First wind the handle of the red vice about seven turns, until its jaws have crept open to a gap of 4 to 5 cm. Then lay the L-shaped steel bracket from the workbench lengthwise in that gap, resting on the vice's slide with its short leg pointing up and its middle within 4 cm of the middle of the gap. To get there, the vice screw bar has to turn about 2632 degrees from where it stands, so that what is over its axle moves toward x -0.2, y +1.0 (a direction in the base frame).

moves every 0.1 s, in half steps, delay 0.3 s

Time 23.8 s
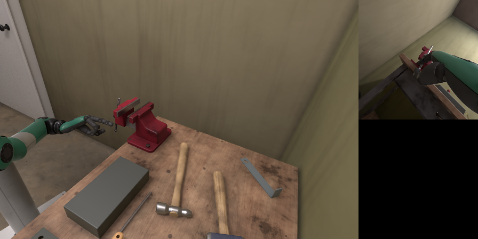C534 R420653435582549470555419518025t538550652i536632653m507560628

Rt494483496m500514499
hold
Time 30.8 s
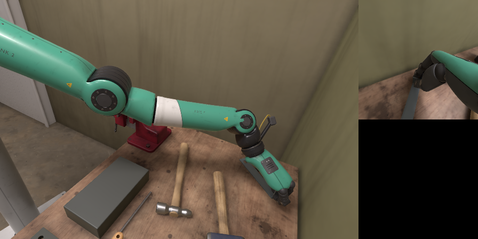C534 R589628352540591514532500405000t522546653i534566655m509567655

Rt503524491
R500498500
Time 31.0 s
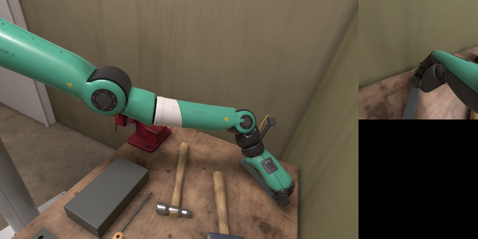C534 R589628352540591514532500405000t521548653i534565655m509567654

hold
hold
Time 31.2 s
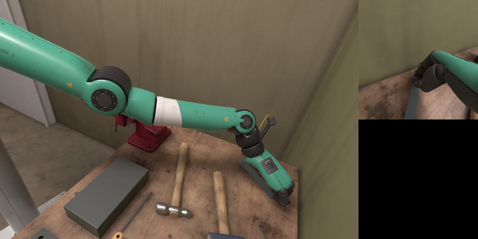C534 R589628352540591514532500405000t521549653i534565655m509567654

R500486500504500501500
R497472500506500502500
R493458499509500502500
R489450501512500505500
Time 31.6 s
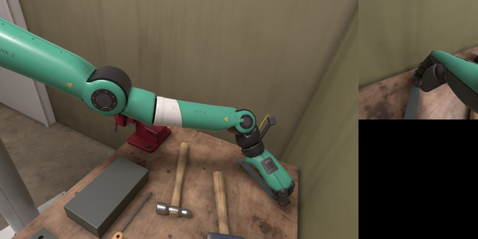C534 R589628352540591514532500405000t521549653i534565655m509568654

R483438501516500506500
R479436503520500507500
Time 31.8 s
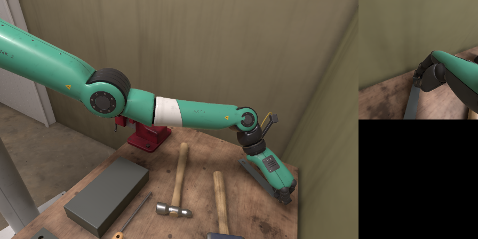C534 R589624352539591516532503405000t521548653i534565654m509568654

R480444504518500507500
R483458504513500506500
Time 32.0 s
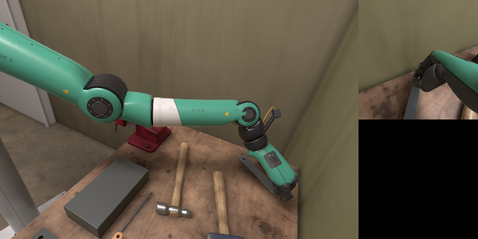C534 R587618352538590521532508406000t521548653i534565654m509568654

R490478502
hold
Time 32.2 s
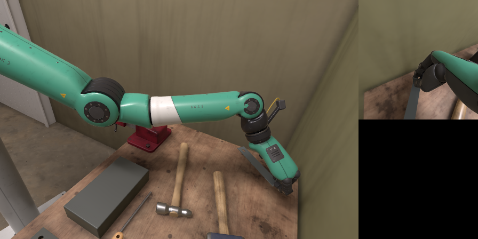C534 R585611353536589527532516407000t521548653i534565654m509568654

hold
hold
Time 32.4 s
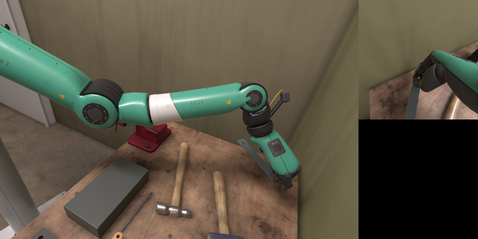C534 R583607353534589531531520407000t521548653i534565654m509568654

R485492511501490498500
R471486525501482498500t504524490m499490495
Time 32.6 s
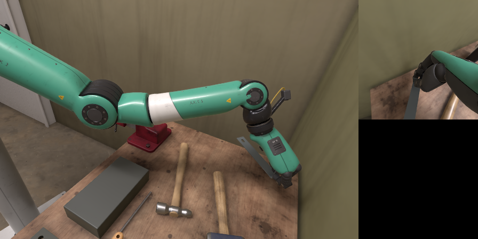C534 R583607353534589531531520407000t521548653i534565654m509568654

R459482538501474498500
R451476547501468498500
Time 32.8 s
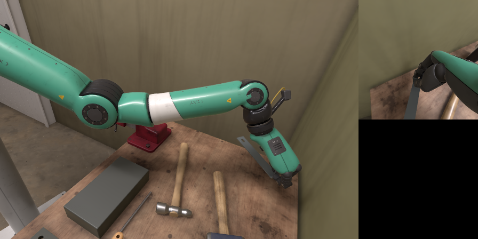C534 R583606354534589531532520408000t521548653i534565654m509568654

R444474549501466498500
R444474552501464498500
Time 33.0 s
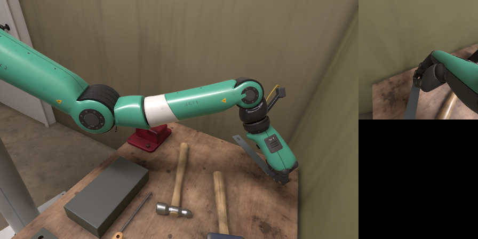C534 R578605357532588534540520411000t521548653i534565654m509568654

R444476552501464498500
R445474551500464500500
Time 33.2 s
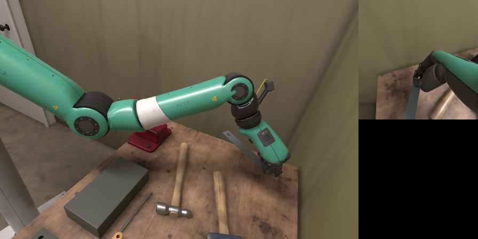C534 R572602363528588538551520416000t521548653i534565654m509568654

R445474551500464500500
R446474553501464498500
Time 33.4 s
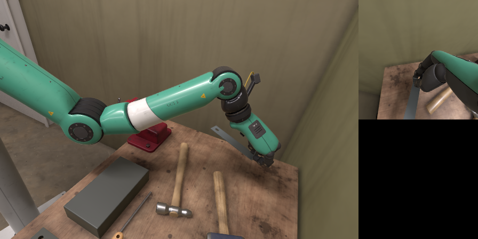C534 R566599369524588541562519424000t521548653i534565654m509568654

R446476553501464498500
R446476553503464500500
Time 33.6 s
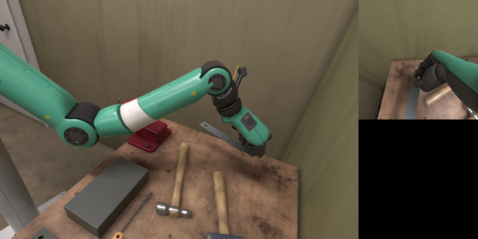C534 R560596374519588544572518433000t521548653i534565654m509568654

R444478552503464500500
R445482551501464498500t505524490
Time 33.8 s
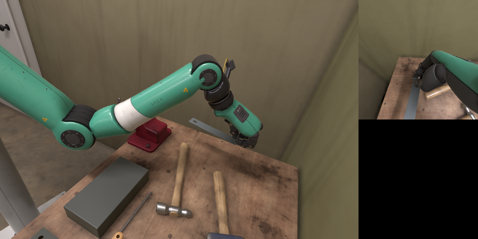C534 R553594380514588546581517443000t521548653i534564654m509568654

R446486553500464500500
R447488555500464500500
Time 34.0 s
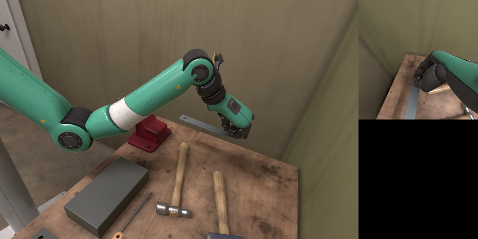C534 R547591386508588547588517455000t521548653i534565654m509568654

R447492552503464500500
R447496552503464500500
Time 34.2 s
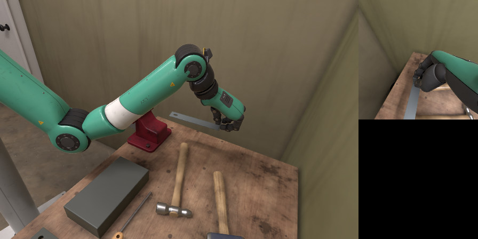C534 R540589392502588548593515467000t521548653i534565654m509568654

R447496552501464498500
R446498553500464500500
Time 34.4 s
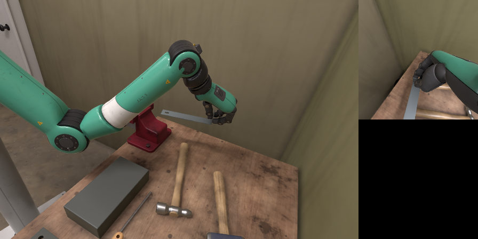C534 R534588398497588547597515480000t521548653i534565654m509568654

R446500553500464500500
R447500555501464498500
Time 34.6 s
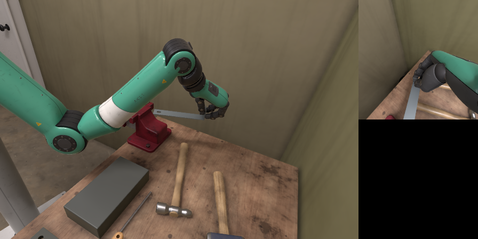C534 R528588404491588547599514493000t521548653i534565654m509568654

R448498553501464498500
R447500552502464501500
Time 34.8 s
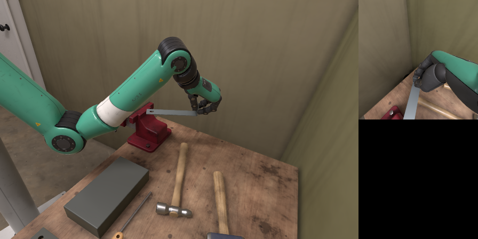C534 R522588409485588545599513506000t521548653i534565654m509568654

R446500553502464501500
R446498553500464500500
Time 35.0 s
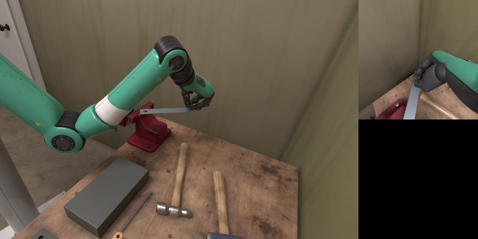C534 R515588415481588543597512520000t521548653i534565654m509568654

R447498555501466498500
R447498555501466498500
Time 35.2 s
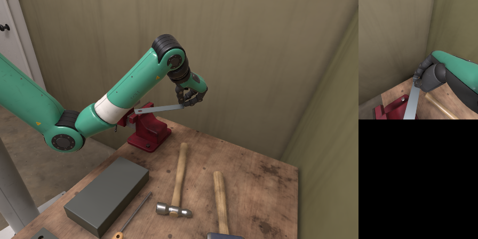C534 R509588421475588540594512533000t521548653i534565654m509568654

R446500553500464500500
R446500553500464500500
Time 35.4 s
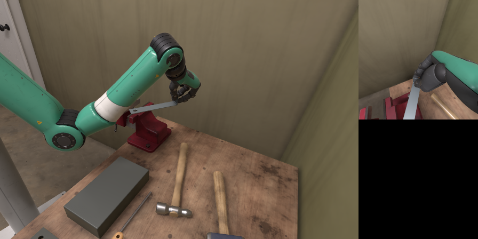C534 R503588427471589536588511546000t521548653i534565654m509568654

R444500555501466498500
R444500555501466498500
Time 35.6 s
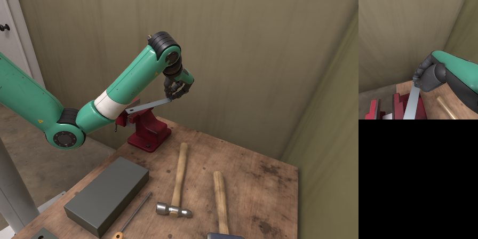C534 R497588433467589531582510557000t521548653i534565654m509568654

R446504553500466500500
R451508550500470500500
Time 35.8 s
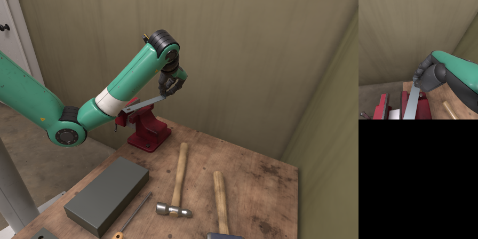C534 R490588438464589527573509568000t521548653i534565654m509568654

R460514540500480500500
R473514525500488500500
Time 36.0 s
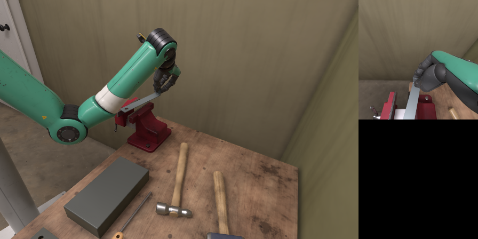C534 R484588444461590522564509577000t521548653i534565654m509568654

R488508511t506525490
hold
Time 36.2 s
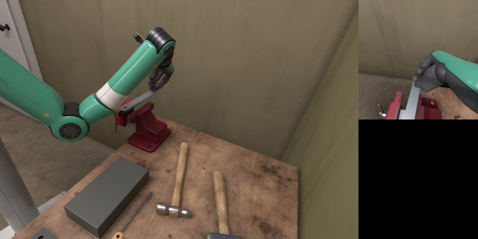C534 R479590450460590517555509583000t521548653i534565654m509568654

R500500500
hold
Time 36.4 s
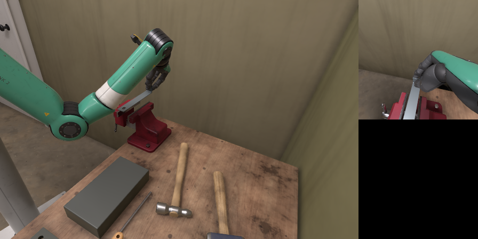C534 R476591452459590516552509585000t521548653i534565654m509568654

R500500500
R500508500500498500500
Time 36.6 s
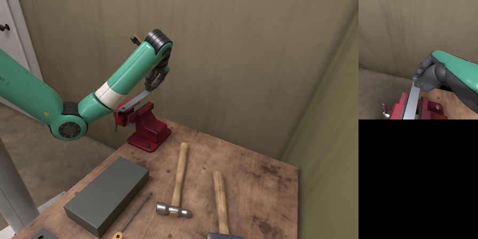C534 R476591452459590516552509585000t522548653i534565654m509568654

R498518499
R495532493
R491542486497500500500
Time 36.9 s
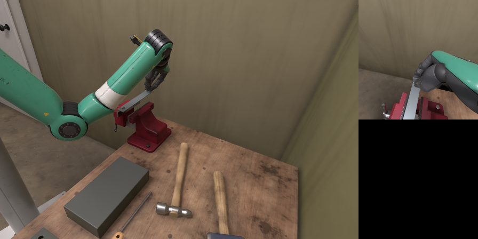C534 R476592452459590516552508585000t522548653i534565654m509568654

R490546481
R489548480
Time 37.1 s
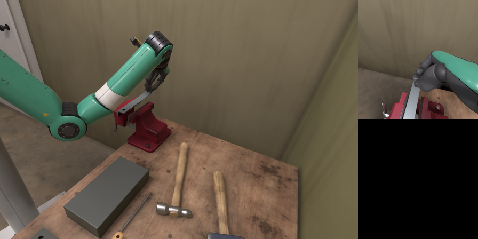C534 R476594452459590516551508585000t522548653i534565654m509568654

R492544482
R493540486
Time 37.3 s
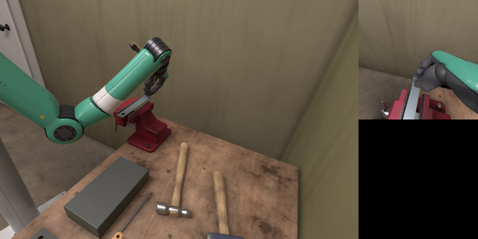C534 R475599450459590515551509585000t522548653i534565654m509568654

R497532492
R498524496
